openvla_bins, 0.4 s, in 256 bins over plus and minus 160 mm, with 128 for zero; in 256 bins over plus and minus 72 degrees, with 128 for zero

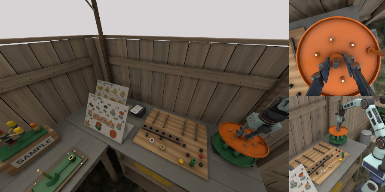R 621 247 604, 6 73 69, 91 25 -34, 39. Base. Camera 727, 0 -82 -57

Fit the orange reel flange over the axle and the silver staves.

128 129 129 128 128 128 100 128 128 128
